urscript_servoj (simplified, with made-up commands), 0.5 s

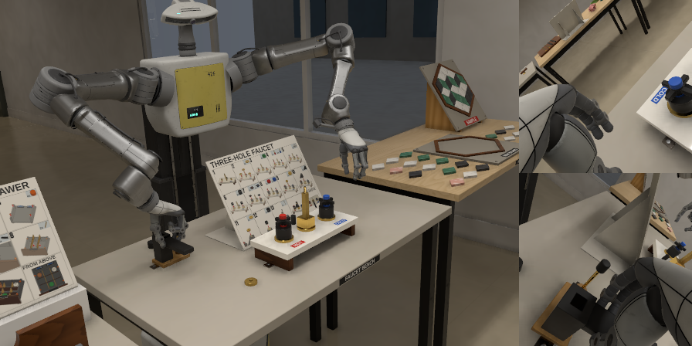R joints 72 86 -104 108 138 -42 -92, 459 -403 87, -1 0 -100, -4 100 0, 30, tips 15 27 134, 26 73 135, 6 73 135, -11 43 67. L joints 95 64 -126 117 26 -34 101, 640 213 172, 0 0 -100, -97 26 0, 46, tips 14 -20 134, 26 -82 136, 7 -82 135, -11 -44 71. Torso joints 806. Base. Camera 1692 -1121 717, -72 63 -30, 67 74 -6
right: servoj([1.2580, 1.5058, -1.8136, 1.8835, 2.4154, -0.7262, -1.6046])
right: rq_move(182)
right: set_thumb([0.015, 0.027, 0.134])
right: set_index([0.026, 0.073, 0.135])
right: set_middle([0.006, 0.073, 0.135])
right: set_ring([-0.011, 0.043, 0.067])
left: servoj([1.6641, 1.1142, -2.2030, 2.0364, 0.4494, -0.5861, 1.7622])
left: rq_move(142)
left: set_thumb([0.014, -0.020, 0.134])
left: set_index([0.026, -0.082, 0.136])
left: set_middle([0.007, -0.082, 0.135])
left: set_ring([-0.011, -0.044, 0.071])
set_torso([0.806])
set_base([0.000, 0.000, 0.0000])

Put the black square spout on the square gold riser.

right: servoj([1.3472, 1.5709, -1.8182, 1.9409, 2.4065, -0.7824, -1.5411])
right: rq_move(218)
right: set_thumb([0.019, 0.068, 0.117])
right: set_index([0.023, 0.051, 0.128])
right: set_middle([0.006, 0.053, 0.126])
right: set_ring([-0.011, 0.045, 0.061])
left: servoj([1.6589, 1.1130, -2.2015, 2.0336, 0.4454, -0.5857, 1.7639])
left: rq_move(141)
left: set_thumb([0.014, -0.019, 0.134])
left: set_middle([0.006, -0.082, 0.135])
set_torso([0.808])
set_base([0.000, 0.000, -0.0002])
